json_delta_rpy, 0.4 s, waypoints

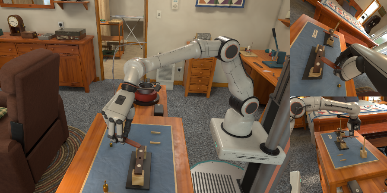R 651 352 970, 1 0 -100, 38 93 0, 13, tips 22 49 176, 33 84 178, 8 84 177, -14 61 80, -31 59 73. Camera 497 995 1508, 9 -88 -47, -99 -11 2

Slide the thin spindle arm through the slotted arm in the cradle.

{"arm": {"position": {"x": 38.1, "y": 51.6, "z": -36.9}, "rotation": {"roll": 0.3, "pitch": 0.0, "yaw": 20.1}, "grip": 0.00, "thumb": {"thumb_x": 5.0, "thumb_y": 41.1, "thumb_z": -18.4}, "index": {"index_x": -3.2, "index_y": -22.3, "index_z": -9.0}, "middle": {"middle_x": -0.6, "middle_y": -19.0, "middle_z": -9.6}, "ring": {"ring_x": -0.2, "ring_y": 0.4, "ring_z": -0.3}, "little": {"little_x": 0.7, "little_y": -0.1, "little_z": 0.5}}}
